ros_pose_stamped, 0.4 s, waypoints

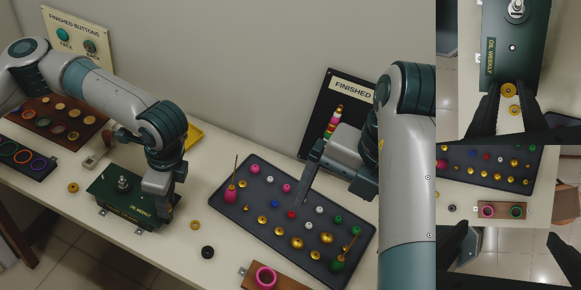R 523 -475 292, 0 0 -100, 0 -100 0, 128. L 496 -144 58, -1 0 -100, 94 34 -1, 28. Camera 136 -456 822, 57 32 -76, 55 -83 7
right_pose: {position: {x: 0.5230, y: -0.4745, z: 0.2925}, orientation: {x: -1.000, y: 0.000, z: 0.001, w: 0.001}}
right_gripper: {position: 0.1280}
left_pose: {position: {x: 0.4962, y: -0.1438, z: 0.0584}, orientation: {x: -0.572, y: -0.820, z: 0.001, w: 0.002}}
left_gripper: {position: 0.0283}

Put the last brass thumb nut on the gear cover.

right_pose: {position: {x: 0.5230, y: -0.4744, z: 0.2924}, orientation: {x: -1.000, y: 0.000, z: 0.001, w: 0.000}}
left_pose: {position: {x: 0.4964, y: -0.1437, z: 0.0654}, orientation: {x: -0.576, y: -0.818, z: 0.002, w: 0.002}}
left_gripper: {position: 0.0416}
